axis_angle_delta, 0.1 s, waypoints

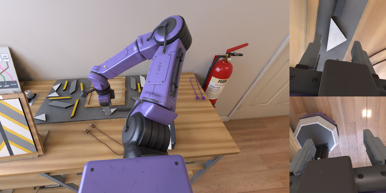R 377 -312 146, 0 0 -100, 0 -100 0, 94. L -105 547 54, 0 0 -100, 10 -100 0, 58. Base. Head 86 45. Camera 56 81 594, 5 71 -71, 100 -7 0

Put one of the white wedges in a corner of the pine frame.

right position: 0.0 0.0 0.0
left position: 0.0 0.0 -2.2; rotation: -0.18 -0.98 0.11 0.1; gripper: 5.2
base: 0.0 0.0 0.0
head: -0.4 0.0
